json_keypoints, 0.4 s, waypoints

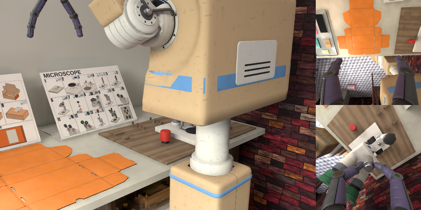R 310 -284 327, 1 0 -100, 74 -67 1, 21, tips 0 -18 146, 0 20 146. L 350 291 438, 0 0 -100, 0 -100 0, 126, tips 0 75 146, 0 -74 147. Base. Camera -500 713 452, 70 -68 -24, -70 -72 1
{"right": {"points": [309.4, -283.3, 447.3, 294.7, -269.8, 327.2, 325.2, -297.4, 327.4], "thumb": [0.0, -18.1, 145.5], "index": [0.0, 19.7, 145.9]}, "left": {"points": [350.1, 290.5, 558.2, 350.0, 217.6, 438.1, 350.0, 363.7, 438.2], "thumb": [0.0, 74.6, 146.0], "index": [0.0, -74.1, 146.5]}, "base": [0.0, 0.0, 0.000]}

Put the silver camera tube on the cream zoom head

{"right": {"points": [309.1, -283.7, 446.0, 305.6, -271.3, 325.9, 314.7, -296.1, 326.0], "thumb": [0.0, 9.0, 131.5], "index": [0.0, -20.4, 122.9]}, "left": {"points": [350.8, 290.9, 557.8, 350.8, 217.9, 437.7, 350.8, 364.0, 437.8]}, "base": [0.2, -0.2, 0.001]}
